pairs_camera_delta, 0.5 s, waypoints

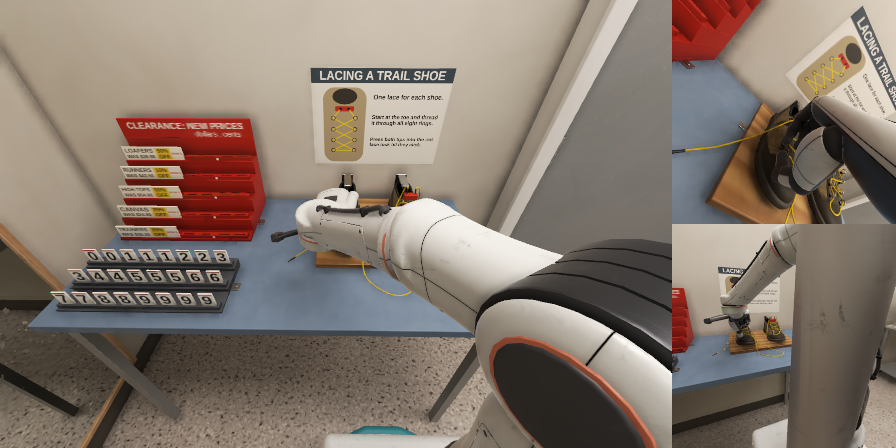R 5 10 794, 22 48 85, -2 -87 49, 4, tips 24 48 155, 25 85 157, 9 61 105, -14 57 94, -30 55 85. Base. Camera 587, 0 -78 -63

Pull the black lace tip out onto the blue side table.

position x=+1 y=+3 z=+5 rotation rx=+0.0 ry=-0.3 rz=+0.2 grip=-2 thumb thumb_x=+0 thumb_y=+2 thumb_z=+0 index index_x=+0 index_y=-3 index_z=+0 middle middle_x=+0 middle_y=+0 middle_z=+0 ring ring_x=+0 ring_y=+0 ring_z=+0 little little_x=+0 little_y=+0 little_z=+0 | base forward=+0 left=+0 turn_left=+0.0
